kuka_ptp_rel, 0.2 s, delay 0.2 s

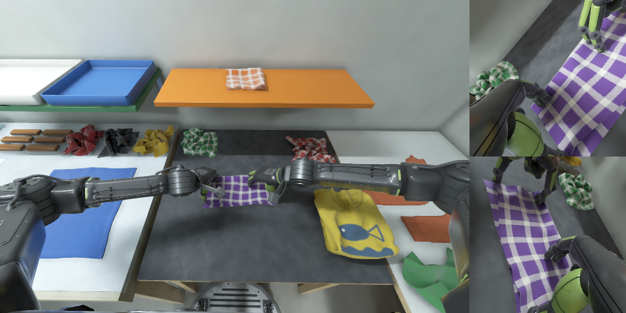R joints 73 43 -105 106 48 -36 35, 451 -91 16, 0 -1 -100, 68 74 -1, 79, tips 15 1 124, 24 93 125, 6 97 125, -10 40 66, -21 40 59. L joints 60 42 -91 112 26 -62 68, 453 101 17, 1 0 -100, -95 30 -1, 78, tips 15 0 125, 24 -93 125, 6 -93 125, -10 -40 66, -21 -39 60. Torso joints 463. Base. Camera 102 1 609, 66 1 -75, 2 -100 0

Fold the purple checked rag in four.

R: PTP_REL {A1 -0.10, A2 0.13, A3 0.01, A4 0.12, A5 -0.16, A6 0.02, A7 0.05}
R: GRIP(65.3)
R: SET_thumb({thumb_x 0.5, thumb_y 9.4, thumb_z 0.5})
R: SET_index({index_x -0.5, index_y -4.9, index_z 0.5})
R: SET_middle({middle_x 0.3, middle_y -6.3, middle_z 0.5})
R: SET_ring({ring_x 0.0, ring_y 0.0, ring_z -1.9})
R: SET_little({little_x -0.2, little_y 0.0, little_z -2.1})
L: PTP_REL {A1 -0.11, A2 0.04, A3 -0.02, A4 0.09, A5 -0.15, A6 -0.03, A7 0.08}
L: GRIP(77.8)
